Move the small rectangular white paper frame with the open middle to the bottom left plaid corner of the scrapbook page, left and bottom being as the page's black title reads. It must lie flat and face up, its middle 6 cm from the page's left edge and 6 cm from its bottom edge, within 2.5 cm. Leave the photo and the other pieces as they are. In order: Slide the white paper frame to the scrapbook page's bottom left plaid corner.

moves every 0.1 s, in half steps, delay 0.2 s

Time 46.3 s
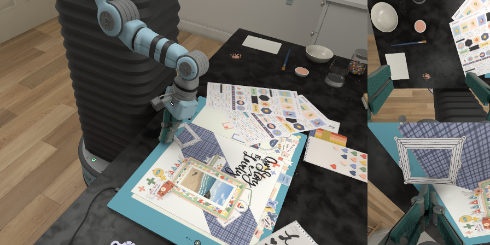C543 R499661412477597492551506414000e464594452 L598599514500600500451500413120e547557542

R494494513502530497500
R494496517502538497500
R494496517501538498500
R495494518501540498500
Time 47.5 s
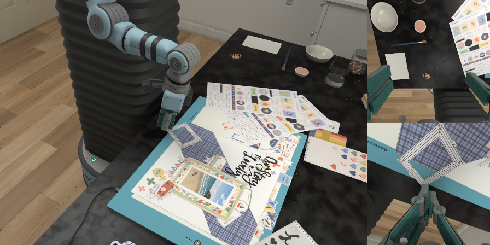C543 R496657421483598507487505401000e457597452 L598599514500600500451500413120e547557542

R503502518502538501500
R505504518503540502500
R505504518502540501500
R506502516502538501500
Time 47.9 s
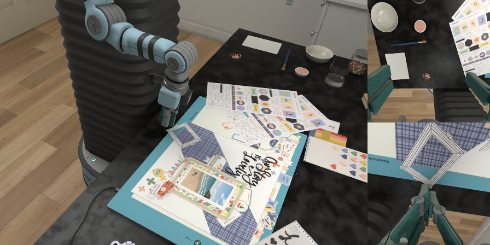C543 R497657425486598512461506408000e456598453 L598599514500600500451500413120e547557542

R506502516502538501500
R508504517502540501500
R507504519502538501500
R506504516502538501500
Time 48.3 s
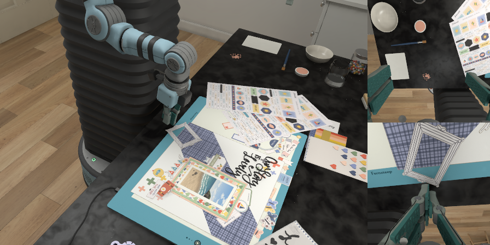C543 R498658428489598516436506423000e455598453 L598599514500600500451500413120e547557542

R508504514502536501500
R505502510502524501500
hold
hold
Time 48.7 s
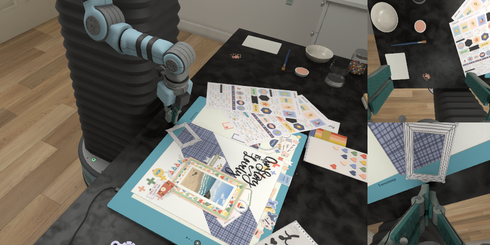C543 R500659432493598520418505443000e454599454 L598599514500600500451500413120e547557542

hold
R500504500
R500510500
R500512500
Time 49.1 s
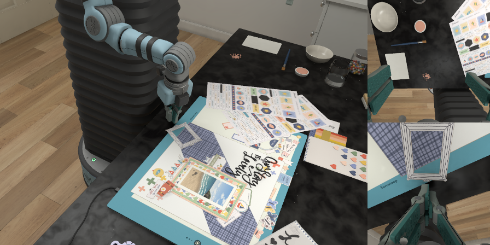C543 R500659432494598521415506447000e454599454 L598599514500600500451500413120e547557542

R500508500
R500504500
R499502497
R500500496
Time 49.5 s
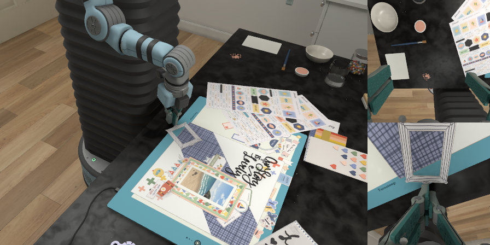C543 R500661432493598521416506447000e455599455 L598599514500600500451500413120e547557542

R502500494
R502500494
R503502492
R503502492
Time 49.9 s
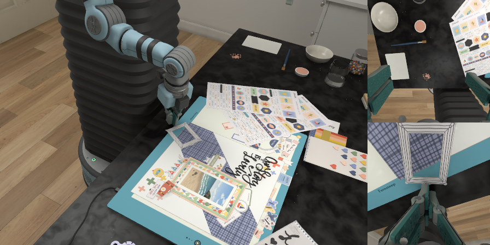C543 R500661431494598521416506447000e455598454 L598599514500600500451500413120e547557542

R503502492
R505502489
R506502487
R503502488
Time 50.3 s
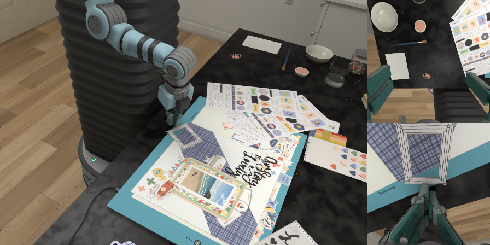C543 R501661430494598520416506447000e456598453 L598599514500600500451500413120e547557542

R503502488
R504502490
R504502490
R503502492
